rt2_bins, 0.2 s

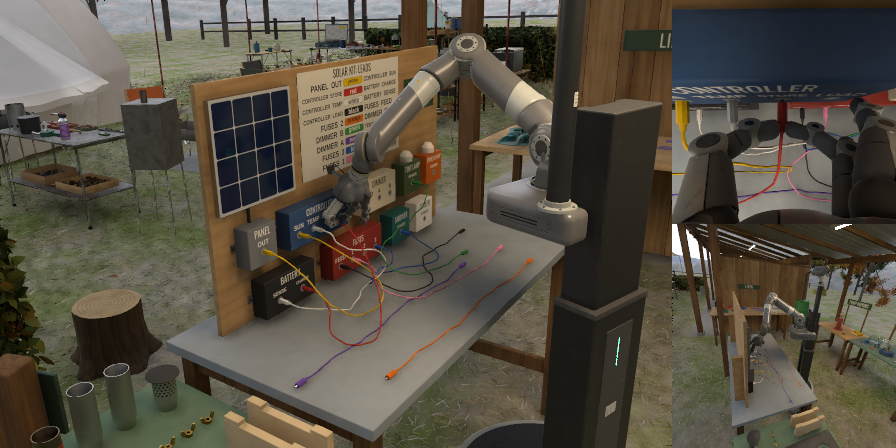R 558 356 224, 45 12 -88, 25 -97 -1, 5, tips 0 -17 159, 30 95 177, 0 11 161, -30 95 176. Base. Camera -922 1365 851, 78 -53 -33, -57 -82 -4

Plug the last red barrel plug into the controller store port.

0 126 128 128 128 126 128 255 128 128 128 128 128 128 128 128 128 128 128 128 128 128 128
